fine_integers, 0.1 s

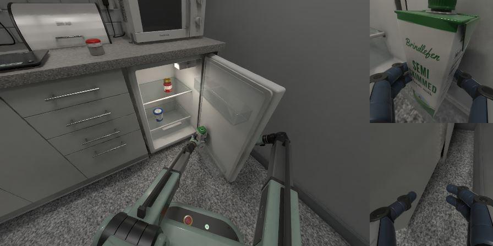R 767 -237 333, 33 64 -69, 89 -46 0, 54, tips 0 -36 146, 12 35 147, -12 35 147. L 825 92 223, 91 -24 -32, -25 -97 1, 69, tips 0 48 146, 12 -39 147, -12 -38 146. Camera 41 21 1090, 72 19 -67, 26 -97 0
76663,-23715,33275,-21902,-13380,-9299,5423,0,-3626,14561,1151,3507,14651,-1151,3507,14651,82534,9249,22332,24174,-3015,17248,6921,0,4823,14552,1151,-3852,14660,-1151,-3765,14646

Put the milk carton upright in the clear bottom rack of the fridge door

76651,-23712,33310,-21902,-13383,-9303,5490,0,-3658,14565,1151,3545,14656,-1151,3545,14656,82540,9241,22324,24150,-3019,17272,6323,0,4923,14552,1152,-3952,14660,-1151,-3865,14646
